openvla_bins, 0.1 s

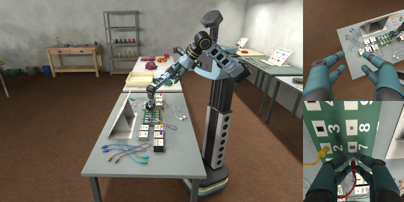R -11 78 1751, -3 83 56, -100 -6 4, 3, tips 19 -10 131, 19 10 131, -19 12 132, -19 -11 132. L 120 -122 941, -50 67 55, 39 -40 83, 40, tips 19 28 131, 19 -28 131, -19 -28 131, -19 28 131. Base. Camera 888, -2 -90 -43

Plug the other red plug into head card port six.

128 128 128 128 128 128 7 128 128 128 128 128 128 128 128 128 128 129 127 128 128 128 128 128 128 92 128 128 128 128 128 128 128 128 128 128 128 128 128 128 128
